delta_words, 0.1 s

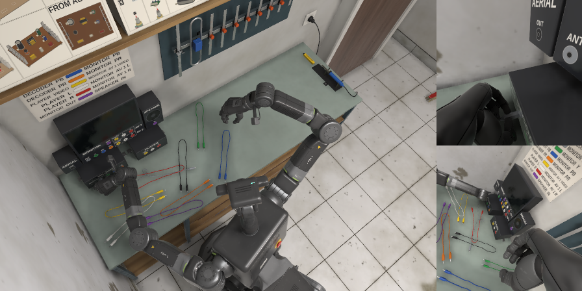R 125 1175 700, 0 100 0, -99 0 16, 18, tips 15 30 124, 21 63 125, 4 63 125, -12 64 122, -28 66 109. L -476 1579 564, -32 87 38, 77 0 64, 0, tips 16 -36 105, 19 -57 108, 7 -45 62, -10 -43 56, -22 -42 51. Base. Camera 1604, 6 89 45, 100 -6 0

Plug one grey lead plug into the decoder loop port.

R down 1 away 1 open 1t501500499i500499500m500500500r500500500l500500500 L down 1 tipaway 0t505482490i504518488m500501500r500500501l500500500 B500500499
